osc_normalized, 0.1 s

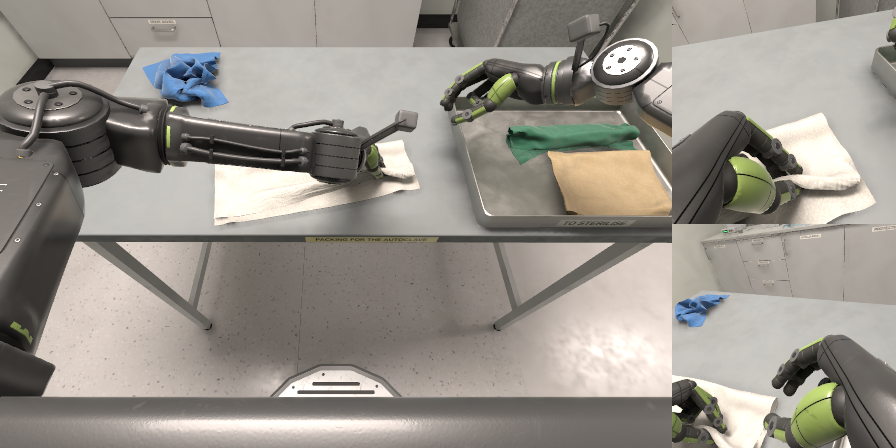R 561 -208 947, -14 73 -67, 98 20 1, 25, tips 15 27 125, 23 67 126, 6 67 125, -10 40 66, -21 39 60. L 517 -80 844, 9 -46 -88, -98 -20 0, 0, tips 14 -36 126, 25 -50 126, 6 -51 126, -10 -40 66, -22 -39 60. Base. Head 0 58. Camera 92 -2 1325, 53 0 -85, 0 -100 0

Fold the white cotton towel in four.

[0.000, 0.000, 0.000, 0.000, 0.000, 0.000, 0.48, 0.000, 0.000, 0.000, 0.000, 0.000, 0.000, 0.000, 0.000, 0.000, 0.000, 0.000, 0.000, 0.000, 0.000, 0.000, 0.002, 0.000, 0.009, -0.006, 0.015, 0.000, 0.99, 0.003, -0.053, -0.018, -0.008, 0.024, -0.011, -0.003, 0.007, -0.014, 0.000, 0.000, -0.009, 0.004, 0.001, -0.010, 0.000, 0.000, 0.000, 0.000, 0.000]
